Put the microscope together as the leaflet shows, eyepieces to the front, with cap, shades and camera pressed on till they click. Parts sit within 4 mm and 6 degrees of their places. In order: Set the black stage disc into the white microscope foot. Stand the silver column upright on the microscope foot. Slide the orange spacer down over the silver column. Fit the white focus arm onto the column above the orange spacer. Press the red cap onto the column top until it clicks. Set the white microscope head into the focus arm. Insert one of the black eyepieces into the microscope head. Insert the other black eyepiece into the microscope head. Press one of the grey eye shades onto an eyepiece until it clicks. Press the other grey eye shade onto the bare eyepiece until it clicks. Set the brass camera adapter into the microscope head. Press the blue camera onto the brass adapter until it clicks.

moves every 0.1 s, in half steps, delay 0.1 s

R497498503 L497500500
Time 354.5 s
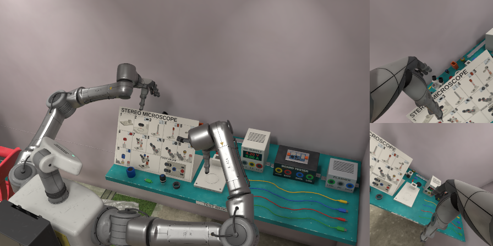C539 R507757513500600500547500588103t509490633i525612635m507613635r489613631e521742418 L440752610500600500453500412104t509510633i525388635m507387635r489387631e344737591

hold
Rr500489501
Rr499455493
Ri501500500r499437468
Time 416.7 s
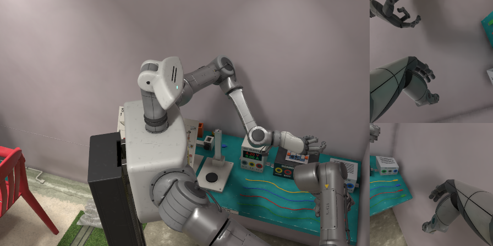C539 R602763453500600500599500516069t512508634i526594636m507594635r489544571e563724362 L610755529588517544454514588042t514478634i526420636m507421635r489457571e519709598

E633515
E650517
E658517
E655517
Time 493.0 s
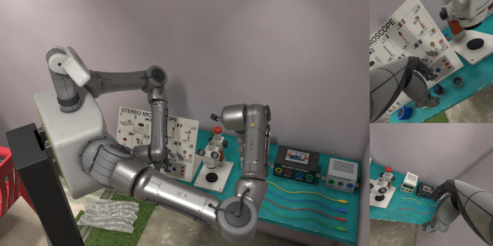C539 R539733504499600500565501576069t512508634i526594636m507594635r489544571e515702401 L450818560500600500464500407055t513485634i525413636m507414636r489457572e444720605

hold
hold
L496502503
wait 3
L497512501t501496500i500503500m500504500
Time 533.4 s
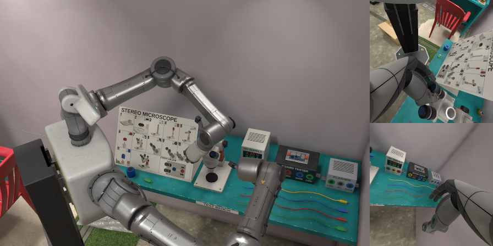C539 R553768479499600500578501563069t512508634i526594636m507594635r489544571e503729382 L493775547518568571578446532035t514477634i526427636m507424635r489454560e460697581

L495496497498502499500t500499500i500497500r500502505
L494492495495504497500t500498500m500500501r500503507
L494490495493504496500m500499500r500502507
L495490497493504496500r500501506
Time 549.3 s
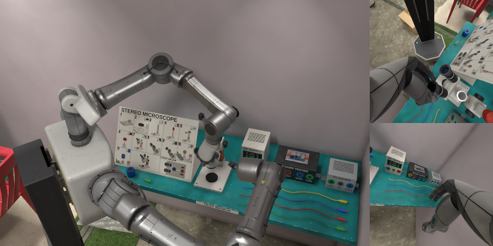C539 R553768478499600500578501563069t512508634i526594636m507594635r489544571e503729382 L507775541528576559562439550030t514474634i526429635m507428636r489453560e458693583

Lt500501500i501500500m501500500
Li500499500m500499500
Lt500501500
Li500499500m500499500
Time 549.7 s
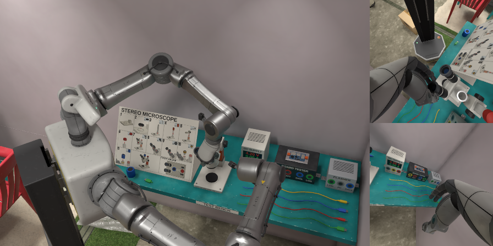C539 R553768479499600500578501563069t512508634i526594636m507594635r489544571e503729382 L507775541528576559562439550033t514476634i526428635m507426636r489453560e458693583

Lt500502500i500498500m500497500
Li500498500
Li500497500r500501501
L496492495502498501500t500499500i500497500m500499500r500502505
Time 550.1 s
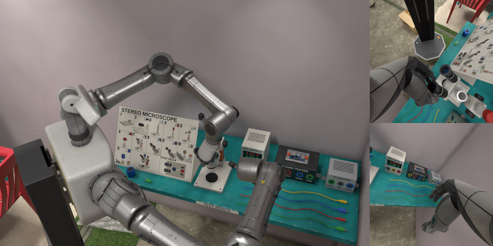C539 R553768479499600500578501563069t512508634i526594636m507594635r489544571e503729382 L507775541528576559562439550037t514478634i526426635m507424636r489453560e458693583

L494486490504498502500t500498500r500503508
L493484487505498503500r500502508
L495486488505496503500r500501506
L497490494t500499500r500500504
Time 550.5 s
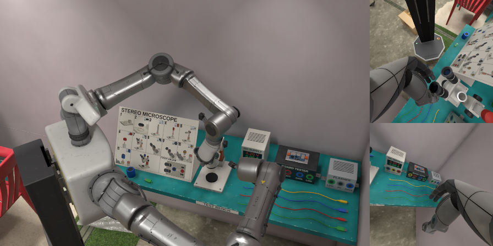C539 R553768478499600500578501563069t512508634i526594636m507594635r489544571e503729382 L506773539526575562562438549037t514477634i526423635m507423636r489457568e459692580

hold
hold
hold
L496502503501500498500t500498500i500501500m500503499
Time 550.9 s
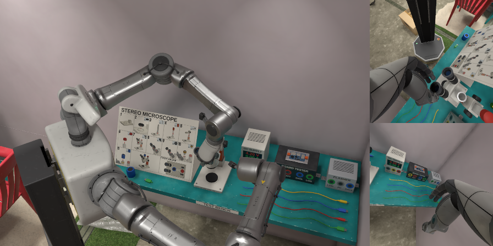C539 R553768479499600500578501563069t512508634i526594636m507594635r489544571e503729382 L506772538525574562562438549036t514476634i526423635m507423636r489456571e459692579

L496504503t501495500i500505500m500506499
hold
Lt501496500i500504500
Lt501489498i499505499m499505499r500500499
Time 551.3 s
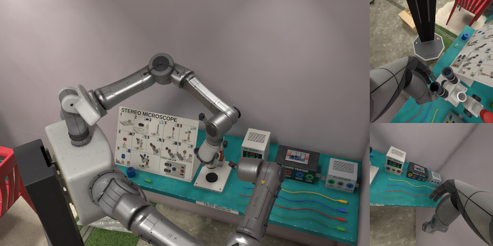C539 R553768478499600500578501563069t512508634i526594636m507594635r489544571e503729382 L506772538525574563561438549027t515471634i526428635m507429635r489456571e459692579

L496502503t500500501i500501500m500500501r500500501
L497504505t500496499i499503500m500502500r499500500
L499506506t499504501i500499501m500498501r500500501
L500508509
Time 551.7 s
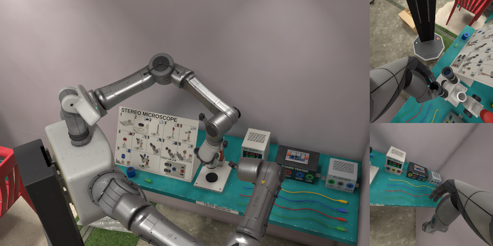C539 R553768478499600500578501563069t512508634i526594636m507594635r489544571e503729382 L506773539525574563561438549020t516467634i525431635m507431635r489457571e459692579

L501512512
L502514514m500497502
L502518519t500502500m500495502
L502518521
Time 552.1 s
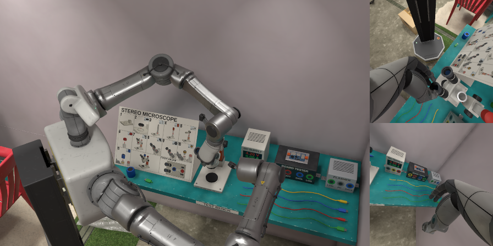C539 R553768478499600500578501563069t512508634i526594636m507594635r489544571e503729382 L507774539525574563561438549021t515469634i525430636m506433633r489456572e459693579

L504518522m501493504
Lt500502501m501492505
L502518521m501491505
hold
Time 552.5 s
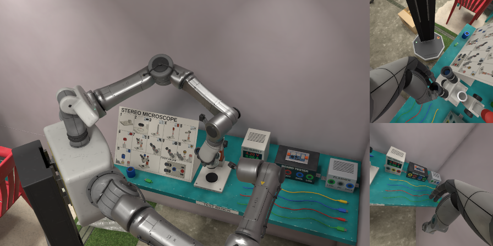C539 R553768478499600500578500563069t512508634i526594636m507594635r489544571e503729383 L507774539526574562561438549022t515470634i525430636m506433632r489456572e459693580

Lm501489506
L502514519t499504501i500497500m501486506
L494494499500500500500t499508501i500494500m501481506
L489470483500502500500t498513501i500491500m501475506
L489454499501508503500t498513500i500489500m501474502
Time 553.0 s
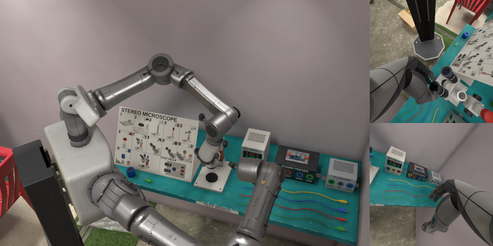C539 R553768479499600500578501563069t512508634i526594636m507594635r489544571e503730383 L506772539526574562561437549035t514474635i525426636m507421638r489456572e459692580

L492444529501516507500t498510500i500489500m500493498
L496444563501524512500t499508499i500490500m499500497
L502450587499530515500m499505498
L506454598498532517500
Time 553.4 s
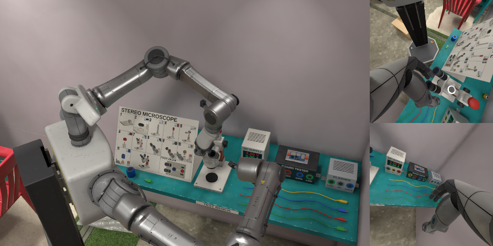C539 R553768478499600500578501563069t512508634i526594636m507594635r489544571e503729382 L506761547530576558571442539060t512487634i525412636m507408636r489456572e455687584

L508456598501532516500
L507456596502532517500
L503460594502532517500e488492514
L504470592501532516500
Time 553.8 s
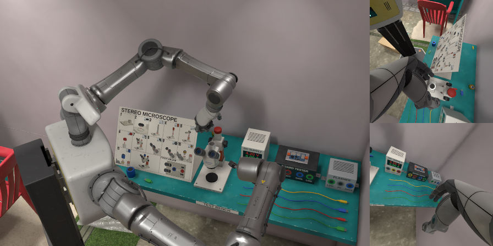C539 R553768479499600500578501563069t512508634i526594636m507594635r489544571e503729382 L509751568533580549586452520062t512488634i525411636m507410636r489456572e448684594

L505484590502532514500
L506504589502532514500
L506522584501532516500
L506542580501532516500
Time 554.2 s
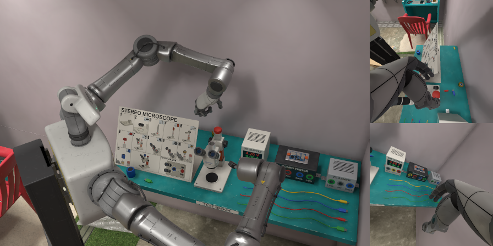C539 R553768479499600500578501563069t512508634i526594636m507594635r489544571e503729382 L510750586535585540593463498062t512488634i525411636m507410636r489456572e443682601

L504558574502532514500
L504572572502532514500
L504582567502534514500
L504586567501534516500
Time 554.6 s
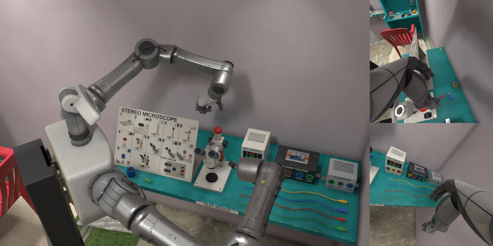C539 R553768479499600500578501563069t512508634i526594636m507594635r489544571e503729382 L512763602533589532593474475062t512488634i525411636m507410636r489456572e442689606

L506586566502532514500
L506588566502532514500
L505588565502534514500
L504588567502534514500
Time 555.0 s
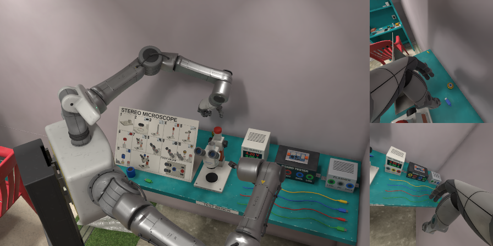C539 R553768479499600500578501563069t512508634i526594636m507594635r489544571e503729382 L514782616529593524587485453062t512488634i525411636m507410636r489456572e443699609

L504586567500532513500
L506586566500532513500
L507588564502532514500
L504582558502530514500
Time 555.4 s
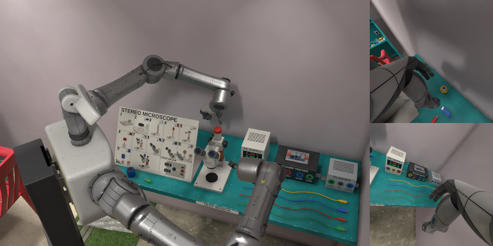C539 R553768479499600500578501563069t512508634i526594636m507594635r489544571e503729382 L515800631523596517574494433062t512488634i525411636m507410636r489456572e444711611

L502576548502526510500
L502562530500518504500
L499548515
L496534503
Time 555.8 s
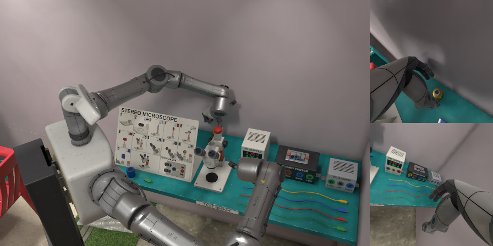C539 R553768479499600500578501563069t512508634i526594636m507594635r489544571e502729382 L516815640518597514563499422062t512488634i525411636m507410636r489456572e446723611

L496522500
L496514500502502501500
L496510500
hold
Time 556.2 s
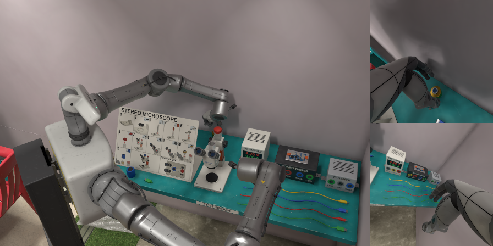C539 R553768479499600500578501563069t512508634i526594636m507594635r489544571e502729382 L516820640518597514562500422062t512488634i525411636m507410636r489456572e447727609

hold
hold
L496512498499498497500t501496500i500503500m500504500
L496528495t501494500i500504500m500505500
